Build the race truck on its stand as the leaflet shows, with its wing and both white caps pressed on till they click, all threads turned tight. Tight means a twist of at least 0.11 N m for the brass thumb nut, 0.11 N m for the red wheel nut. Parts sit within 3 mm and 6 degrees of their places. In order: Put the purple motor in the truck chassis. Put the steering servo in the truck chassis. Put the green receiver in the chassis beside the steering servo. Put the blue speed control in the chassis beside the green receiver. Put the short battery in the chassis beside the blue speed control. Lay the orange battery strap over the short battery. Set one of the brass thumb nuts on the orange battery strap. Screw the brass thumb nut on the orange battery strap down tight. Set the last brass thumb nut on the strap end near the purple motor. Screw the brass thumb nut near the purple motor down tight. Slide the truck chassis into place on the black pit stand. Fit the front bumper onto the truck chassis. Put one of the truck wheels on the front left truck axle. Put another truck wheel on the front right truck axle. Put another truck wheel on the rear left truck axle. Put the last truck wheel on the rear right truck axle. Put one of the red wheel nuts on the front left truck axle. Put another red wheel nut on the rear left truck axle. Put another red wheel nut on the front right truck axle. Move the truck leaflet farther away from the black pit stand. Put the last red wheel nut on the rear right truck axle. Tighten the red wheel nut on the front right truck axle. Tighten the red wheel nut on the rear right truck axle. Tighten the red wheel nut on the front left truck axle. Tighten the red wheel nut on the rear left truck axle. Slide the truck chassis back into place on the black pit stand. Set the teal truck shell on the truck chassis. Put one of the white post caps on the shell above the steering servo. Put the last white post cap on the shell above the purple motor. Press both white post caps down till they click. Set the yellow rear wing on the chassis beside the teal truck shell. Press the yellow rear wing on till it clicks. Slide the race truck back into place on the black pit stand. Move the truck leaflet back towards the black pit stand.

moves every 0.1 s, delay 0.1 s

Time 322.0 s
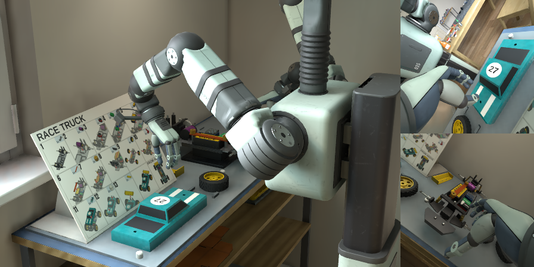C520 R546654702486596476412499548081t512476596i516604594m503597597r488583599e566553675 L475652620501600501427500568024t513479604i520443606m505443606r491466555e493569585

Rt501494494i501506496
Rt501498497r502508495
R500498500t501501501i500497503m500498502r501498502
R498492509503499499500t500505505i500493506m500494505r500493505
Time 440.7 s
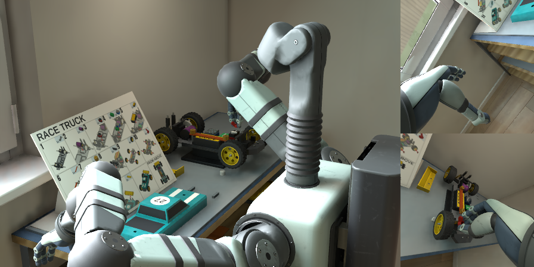C520 R524644674500600500455500589003t511529605i520546606m504544606r492536547e519592594 L432661507500600499578499437081t513516599i517405601m504404602r489404599e467608428

R500496498502499499500e485527510
R497494497504498495500e486519498
R495489495507498491500
R494486493510497487500
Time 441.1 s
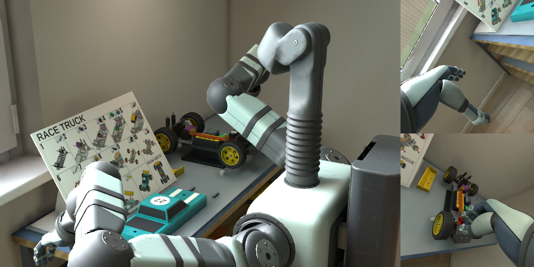C520 R524643673503600502454499589003t511529605i521545605m504544606r492536547e514599596 L432661508500600499578499437081t513516599i517405601m504404602r489404599e467608428

R493487492511496485500
R493491493511496484500t504513496m500493496
R494496494511495484500
R495498495511494484500
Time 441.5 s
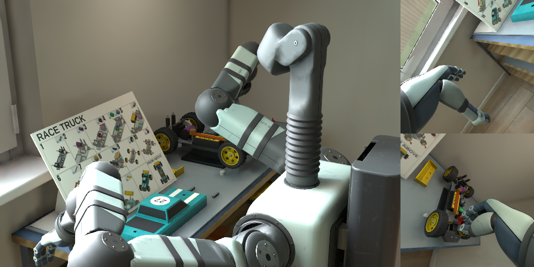C520 R521638671525595520448496585003t511529605i521545605m504544605r492536547e505606583 L432661507500600499578499437081t513516599i517405601m504404602r489404599e467608428

R496499495510494484500
R497499496510494483500e485534488
R497500496510494484500e486544497
R497502497509493484500e489547501
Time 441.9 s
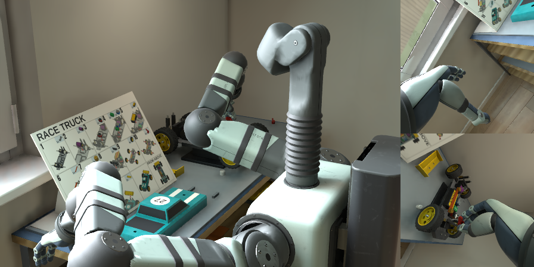C520 R520637669543582537440496580003t512529605i521545605m504543605r492536547e499619578 L432661507500600499578499437081t513516599i517405601m504404602r489404599e467608428

R496503497509492484500e493547502
R498503496509492483500e496544500
R498504496509492484500e498540497
R499504496508492485500m501495498e500537496
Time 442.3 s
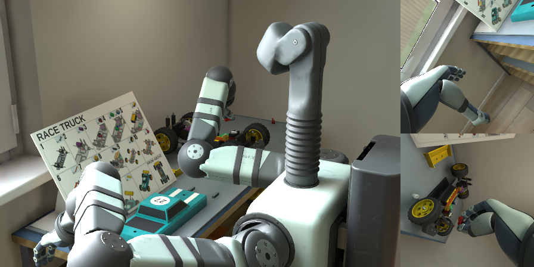C520 R519637668555565552431501572003t512529605i521545605m504543605r492536547e497637577 L432661507500600499578499437081t513516599i517405601m504404602r489404599e467608428

R498505497508492484500e502536496
R499503498506493488500e503527499
hold
R502499500501499499500
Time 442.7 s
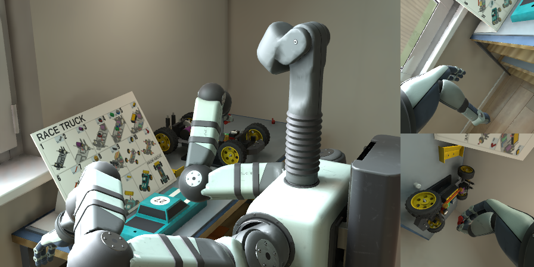C520 R518639668560548564424508565003t513529605i521546605m506543605r492536547e498648577 L432661507500600499578499437081t513516599i517405601m504404602r489404599e467608428

hold
hold
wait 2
R502501501
R502501502
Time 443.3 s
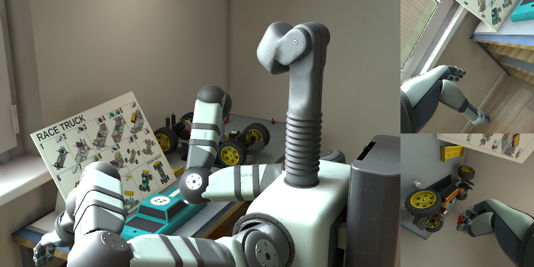C520 R518639668560548565424508564003t513529605i521546605m506543605r492536547e498648577 L432661507500600499578499437081t513516599i517405601m504404602r489404599e467608428

hold
hold
hold
R502498500 L501498500
R502493500e500493499 L501492500e499493501
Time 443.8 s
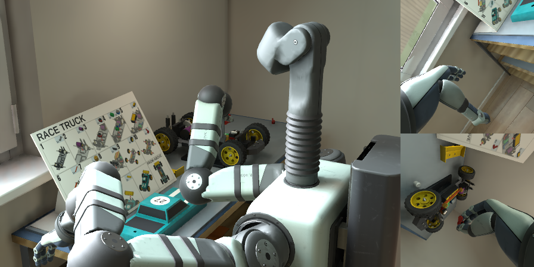C520 R518639668560548565424508564003t513529605i521546605m506543605r492536547e498648577 L432661507500600499578499437081t513516599i517405601m504404602r489404599e467608428

R502485500e500486499 L502484501e499485501
R501478500e500479500 L502477501e499478501
R502473500e500475501 L502473500e500475501
R501472500e500473501 L501471500e500474501
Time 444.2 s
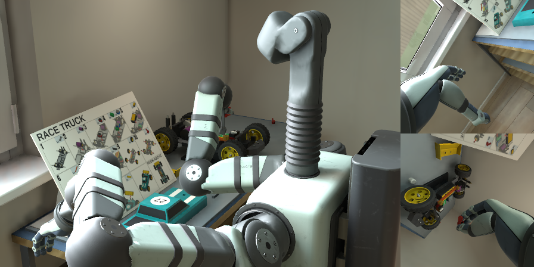C520 R518630668560548565424508564003t513529605i521546605m506543605r492536547e498640577 L432652507500600499578499437081t513516599i517405601m504404602r489404599e467599428

R501473500e500474500 L501473500e500475501
R501476501e500477500 L501476500e500477501
R502479501e500479500 L501478500e499478501
R502480500t501514496m499496498e500480500 L502479500e499478501
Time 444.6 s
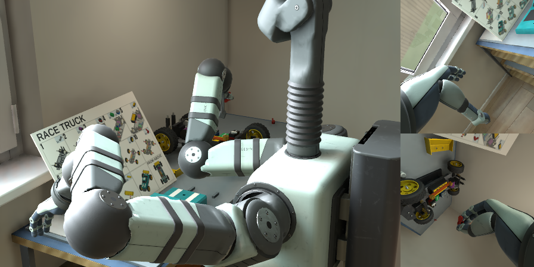C520 R518620668560548565424508564003t513529605i521546605m506543605r492536547e498629577 L432642507500600499578499437081t513516599i517405601m504404602r489404599e467590428

R501481500e500481499 L502480501e499479501
R501485500e501486499 L501485501e498482501
R502493500e501494499 L501493500e498490501
hold
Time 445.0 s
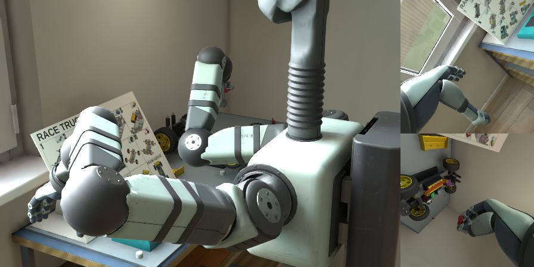C520 R518614668560548565424508564003t512529605i521546605m505543606r492536547e498623577 L432636507500600499578499437081t513516599i517405601m504404602r489404599e467583428

hold
hold
hold
R498499513497499497500e499487505
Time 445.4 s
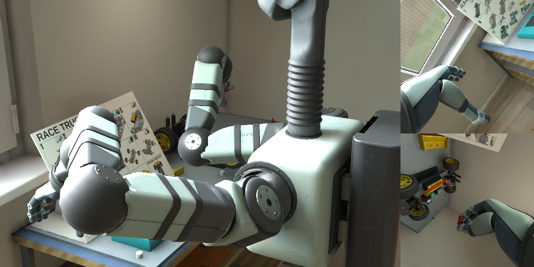C520 R518614668560548565424508564003t512529605i521546605m505543606r492536547e498623577 L432636507500600499578499437081t513516599i517405601m504404602r489404599e467583428

R494499526493497494500e499473512
R492499537489495492500e501459522
R493498540486494491500e507449528
R496495534484493494500e513445532
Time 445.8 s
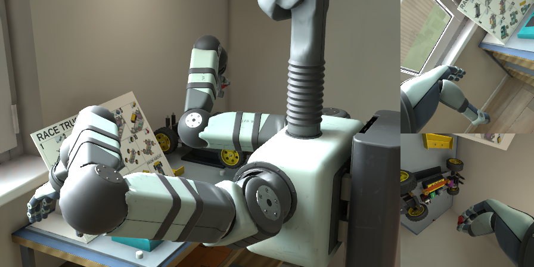C520 R515614679561549562422522559003t512529605i521546605m505543606r492536547e498613581 L432636507500600499578499437081t513516599i517405601m504404602r489404599e467583428

R502492523483492498500e519446530
R509488510483492502500e523448525
R514487500483492505500e527448520
R517487494483492507500e531449516
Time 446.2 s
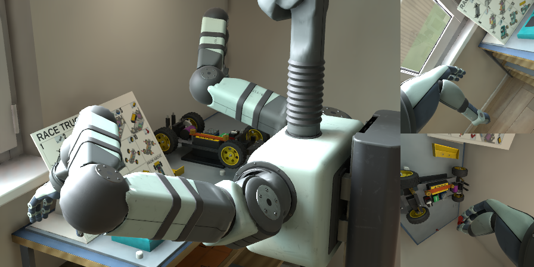C520 R516610687555564554417537541003t512529605i521546605m505543606r492536547e508585595 L432636507500600499578499437081t513516599i517405601m504404602r489404599e467583428

R518488490483493508500e534452513
R517489484484494508500e535456508
R516490478484494509500e536458502
R513493469484495510500e533461493
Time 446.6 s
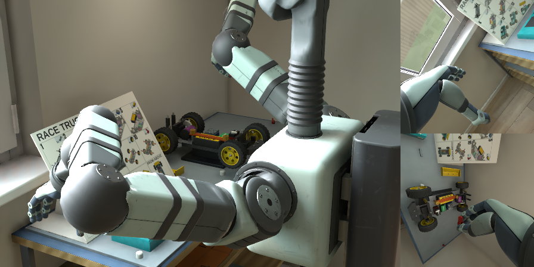C520 R522606680542581541409535524003t512529605i521546605m505543606r492536547e522566599 L432636507500600499578499437081t513516599i517405601m504404602r489404599e467583428

R511495460484496510500e531463486
R508498453485497510500e525468478
R506500449486497510500e524471473
R503500447487495510500e525473471
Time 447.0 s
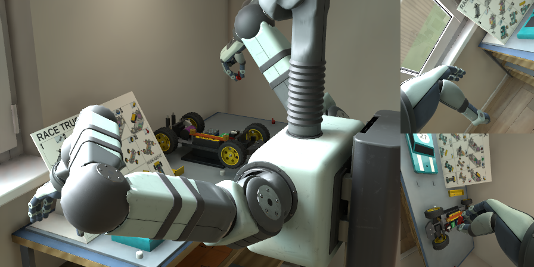C520 R525605661527593525404525512003t512529605i521546605m505543606r492536547e534552590 L432636507500600499578499437081t513516599i517405601m504404602r489404599e467583428

R502499449489493510500e528476472
R500495465494488508500e528482483
R498492484499484505500e527488496
R496489503503482502500e526492507
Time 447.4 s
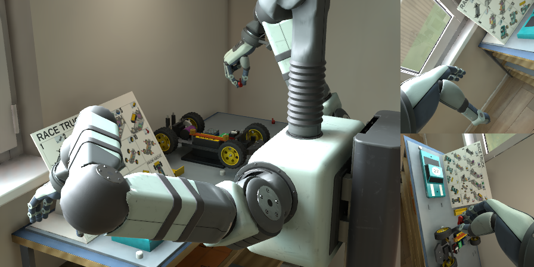C520 R524603646513597519401515494003t512529605i521546605m505543606r492536547e545544582 L432636507500600499578499437081t513516599i517405601m504404602r489404599e467583428

R496489514506483500500e526495513
R496488519508483500500e525497516
R496488518509483500500e519501517
R496488518509483500500e514503519
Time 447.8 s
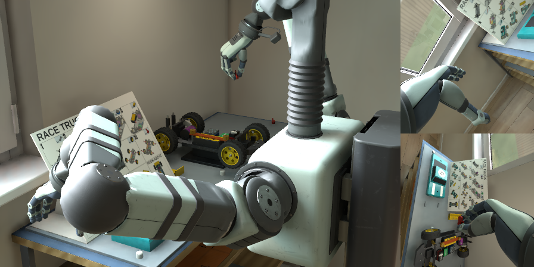C520 R522598653507595532406516471003t512529605i521546605m505543606r492536547e555543588 L432636507500600499578499437081t513516599i517405601m504404602r489404599e467583428

R496490518509484498500e512504518
R494492518511485496500 L501499500
R493496517512488493500
R492500513513492489500
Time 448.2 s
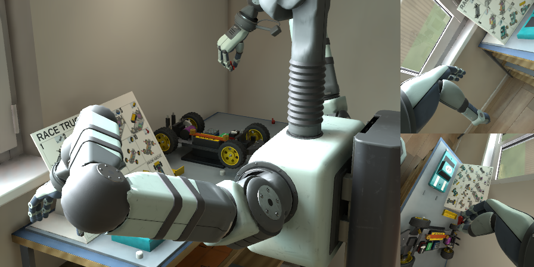C520 R519595661503589546415527455003t512529605i521546605m505543606r492536547e556545593 L432636508500600499578499437081t513516599i517405601m504404602r489404599e467583428

R492504509513497487500
R492507505513500486500
R493510503513502485500
R493510502513503485500
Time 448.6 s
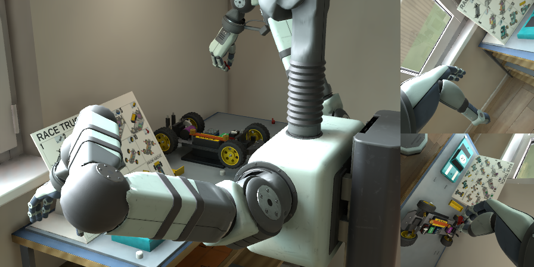C520 R516598665519576562424551461003t512529605i521546605m505543606r492536547e541547586 L432636507500600499578499437081t513516599i517405601m504404602r489404599e467583428

R493510503512503485500
R494510504512503485500
R494511504512504485500
R495509503511503487500
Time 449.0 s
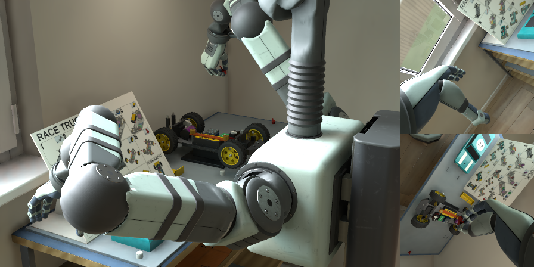C520 R513602667537558573436572475003t512529605i521546605m505543606r492536547e525554577 L432636507500600499578499437081t513516599i517405601m504404602r489404599e467583428

R498506501507502493500
hold
R502500501500500500500
R502499501
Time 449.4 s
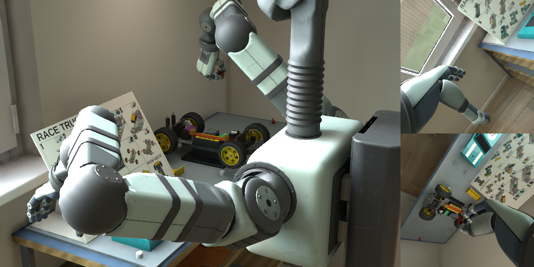C520 R512603667542551575440578481003t512529605i521546605m505543606r492536547e520558574 L432636507500600499578499437081t513516599i517405601m504404602r489404599e467583428

hold
hold
Re507494499
Re514487497
